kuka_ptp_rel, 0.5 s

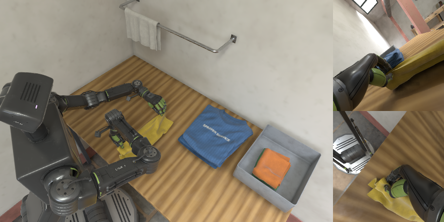R joints 73 -3 -96 98 72 -85 -7, 295 86 863, 20 -52 -83, -28 78 -56, 3, tips 16 41 122, 21 60 125, 4 58 125, -12 55 122, -28 56 109. L joints 39 29 -23 53 113 -70 -89, 582 185 868, 22 -60 -77, -27 72 -63, 3, tips 17 -43 121, 22 -62 126, 4 -60 125, -13 -55 121, -28 -57 109. Torso joints 438. Base. Camera 199 -600 1924, 31 57 -76, 88 -48 0

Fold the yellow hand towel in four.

R: PTP_REL {A1 -8.50, A2 -6.03, A3 2.55, A4 -7.54, A5 -7.87, A6 -5.59, A7 -2.18}
R: GRIP(0.0)
L: PTP_REL {A1 -0.55, A2 -0.03, A3 2.25, A4 -7.86, A5 2.85, A6 -4.69, A7 -8.14}
L: GRIP(0.0)
